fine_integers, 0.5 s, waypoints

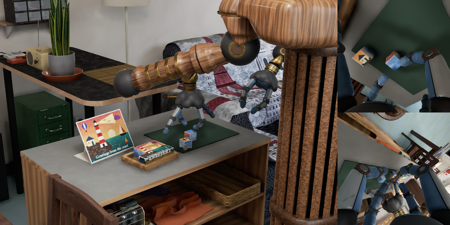R 447 -90 180, -8 64 -76, -6 76 65, 51, tips 0 -35 179, 35 0 179, 0 35 179, -36 0 179. L 597 119 70, 0 -3 -100, 97 22 -1, 46, tips 0 33 163, 146 0 157, 0 -33 163, -146 0 157. Base. Camera -1191 1175 857, 84 -44 -33, -47 -88 0
44658,-9030,17989,1245,-28922,-10636,5062,0,-3513,17885,3544,28,17909,-19,3508,17867,-3551,-21,17885,59748,11923,6996,19478,24441,-345,4613,0,3288,16324,14582,-8,15739,0,-3284,16307,-14600,-11,15743,0,0,0

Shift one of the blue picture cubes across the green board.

44377,-9560,18189,1272,-28858,-10583,5030,0,-3460,17871,3507,30,17865,-19,3466,17861,-3521,-19,17838,59832,11652,6596,19583,24611,-70,4593,0,3293,16324,14555,-9,15772,-1,-3264,16269,-14613,-12,15753,7,-51,-4
